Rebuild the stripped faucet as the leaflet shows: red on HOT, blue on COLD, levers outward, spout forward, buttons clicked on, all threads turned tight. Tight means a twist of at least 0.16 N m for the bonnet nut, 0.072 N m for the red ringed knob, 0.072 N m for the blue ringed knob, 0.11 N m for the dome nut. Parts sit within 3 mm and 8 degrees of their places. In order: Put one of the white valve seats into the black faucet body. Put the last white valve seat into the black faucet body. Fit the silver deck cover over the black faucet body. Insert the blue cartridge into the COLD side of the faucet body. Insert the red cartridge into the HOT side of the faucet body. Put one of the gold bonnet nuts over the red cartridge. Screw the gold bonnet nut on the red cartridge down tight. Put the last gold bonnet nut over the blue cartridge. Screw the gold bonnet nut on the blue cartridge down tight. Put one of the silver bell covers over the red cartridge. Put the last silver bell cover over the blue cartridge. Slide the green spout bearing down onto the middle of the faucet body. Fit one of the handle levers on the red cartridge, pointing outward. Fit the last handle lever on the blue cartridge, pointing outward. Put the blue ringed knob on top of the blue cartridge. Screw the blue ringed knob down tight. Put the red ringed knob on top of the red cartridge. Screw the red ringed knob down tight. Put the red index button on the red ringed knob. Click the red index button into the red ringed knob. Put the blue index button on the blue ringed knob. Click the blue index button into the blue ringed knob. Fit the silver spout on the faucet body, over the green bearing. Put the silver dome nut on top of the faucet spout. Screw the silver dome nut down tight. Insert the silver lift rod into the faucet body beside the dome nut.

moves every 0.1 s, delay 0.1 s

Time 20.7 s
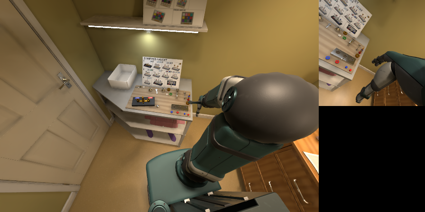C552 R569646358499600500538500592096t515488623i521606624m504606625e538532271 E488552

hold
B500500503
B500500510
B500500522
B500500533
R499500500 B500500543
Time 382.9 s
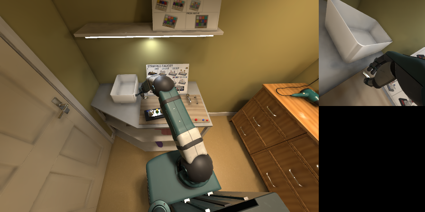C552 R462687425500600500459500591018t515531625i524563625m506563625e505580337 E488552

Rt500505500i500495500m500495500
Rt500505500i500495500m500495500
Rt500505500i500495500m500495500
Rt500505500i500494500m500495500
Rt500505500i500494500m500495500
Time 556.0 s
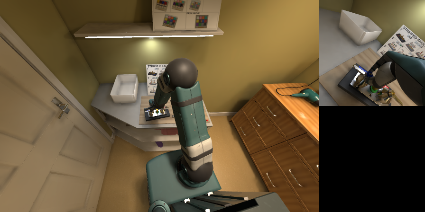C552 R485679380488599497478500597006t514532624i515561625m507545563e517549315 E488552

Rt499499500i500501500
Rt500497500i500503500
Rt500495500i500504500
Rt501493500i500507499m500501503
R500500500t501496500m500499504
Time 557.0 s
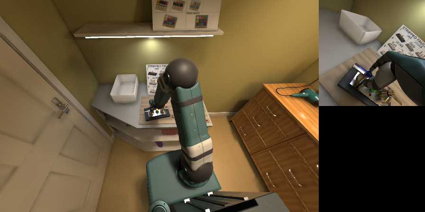C552 R485679380488599497478500598018t515524624i516570626m506544572e517549315 E488552

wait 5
R499500500
hold
hold
hold
R502490500t500498501i500501500
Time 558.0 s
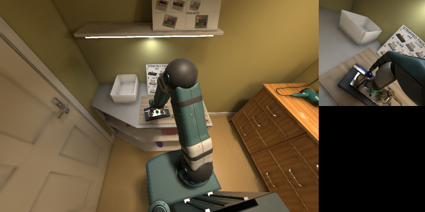C552 R485679380488599497478500597018t515524624i516570626m506543574e517549315 E488552

R507482502500501500500
R523484506500504499500t500499500
R540492510501508499500
R550499511501509499500
R553502510500510498500
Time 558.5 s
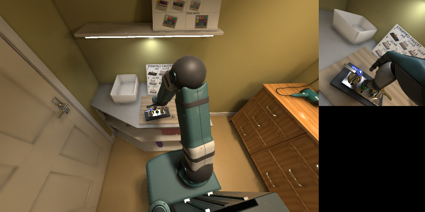C552 R496673382489599499486499599019t515523624i516571626m506543574e524546312 E488552

R554504507500510498500
R555504505501510498500
R556504503501510498500
R556505500500510497500
R556505497500510497500
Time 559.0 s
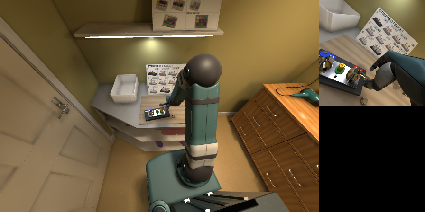C552 R521675385491600502502499600019t515523624i516571626m506543574e532546313 E488552

R556505495500510497500
R556505492500511498500
R556505489500511498500
R554505486500510497500
R554505483499510497500
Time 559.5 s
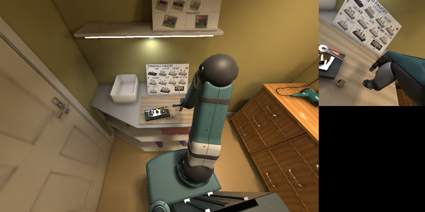C552 R549677382495600503521498598019t515523624i516571626m506543574e543546314 E488552

R553505481499511498500
R551507479499511498500
R548510477499510497500
R542514478500509497500
R528517485500506498500
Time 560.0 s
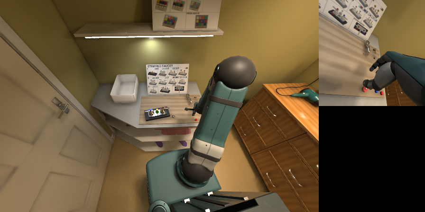C552 R577682371500600502540498592019t515523624i516571626m506543574e557548313 E488552

R514517492
R505511497
hold
R501500499
hold
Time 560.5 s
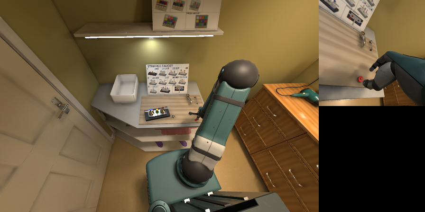C552 R582687367501600502543498590020t515523624i516571626m506543574e561551316 E488552

hold
hold
R500509500
R500519501500501501500
R500525501
R500524501
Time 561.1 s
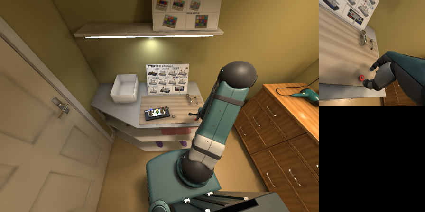C552 R582691367501600502544498590020t515523624i516571626m506543574e562554319 E488552

R500521500
R500516500
R500509500
hold
hold
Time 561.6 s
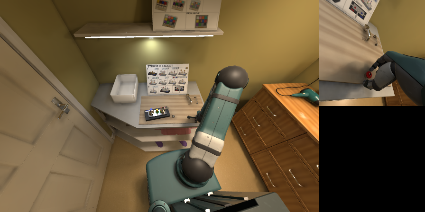C552 R582700368501600502544498590020t515523624i516571626m506543574e565562325 E488552

hold
hold
Rt500504501i499495500
hold
Rt500505500i500494500
Rt500507500i500494500
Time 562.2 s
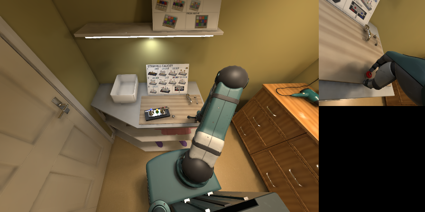C552 R582700368501600501544498590016t515524625i515567626m506543574e565561325 E488552

Rt500507500i500494500
Rt500508499i500493499
Rt500509499i501493500
Rt500505499i500498500
Rt501508498i501494498m500500499
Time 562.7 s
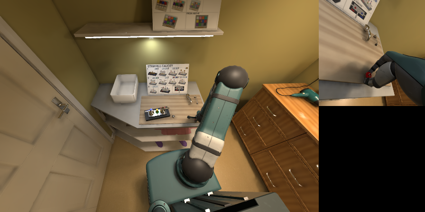C552 R582700368500600501544499590009t515528625i515560627m506543574e565561325 E488552

Rt501511497i501491497m500500497
R498498502500499500500
R493491506500497500500t501512497m500500497
R482484511500494500500i501491497m500500497
R469480516501491500500m500500497
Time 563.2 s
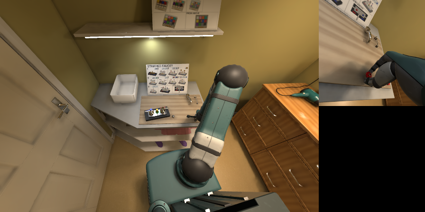C552 R580698369501600501542499591008t515529625i515560626m506544571e564560324 E488552

R460479520501489500500
R455480521500488500500m500500497
R452480520500487500500
R451480517500487500500
R450480515500488501500m500500497
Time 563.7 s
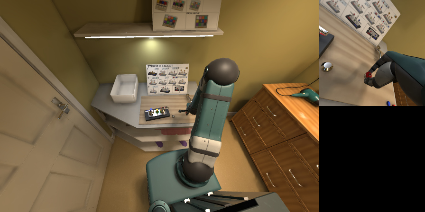C552 R556686380501600502519498598008t515529625i516560626m506544566e548551320 E488552

R449480513500488501500
R448480510500488501500
R448480508500488500500m500501498
R448481506500488500500
R448482504500488500500
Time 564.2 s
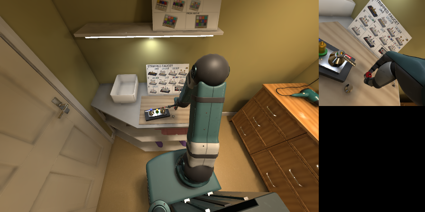C552 R531676385500600502498498600008t515529625i516560626m507545563e536546314 E488552

R449485501500488501500
R451489499500489501500
R461498498500492501500
R476508498500495501500
R489511499
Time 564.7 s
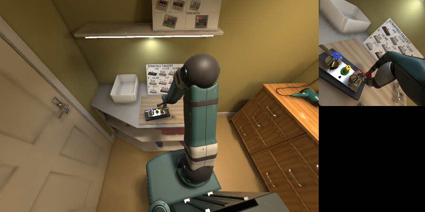C552 R511672385500600502482498598008t515529625i516560626m507545563e529544311 E488552

hold
hold
R499500499
hold
hold
hold
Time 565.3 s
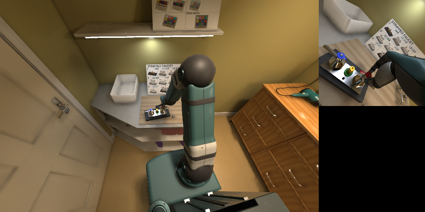C552 R509674385499600502481498598008t515529625i516560626m507545563e527546313 E488552

R500501501500501501500
R501502502500502502500
R501502502500503502500
R501502501500503502500
R501504500
